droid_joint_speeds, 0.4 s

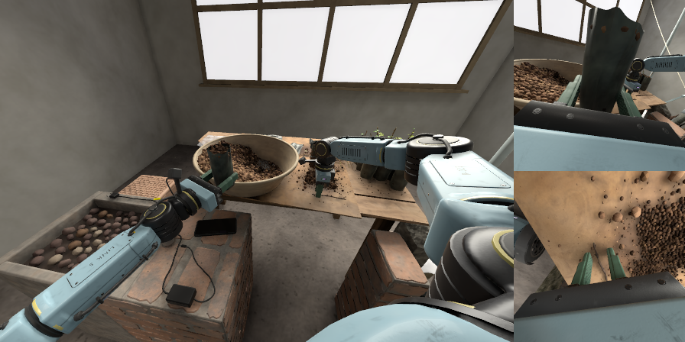R joints 78 73 -97 68 93 -73 -46, 415 -597 19, -2 -1 -100, 65 -76 0, 28. L joints 57 4 -72 76 -26 5 81, 508 -226 206, 33 -94 10, -94 -33 0, 59. Torso joints 147. Camera 94 -51 499, 69 -48 -54, -57 -82 0

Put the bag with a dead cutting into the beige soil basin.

[0.02, 0.01, 0.01, 0.01, -0.01, -0.03, 0.00, 0.74, 0.00, 0.00, 0.00, 0.00, 0.00, 0.00, 0.00, 0.52, 0.000]
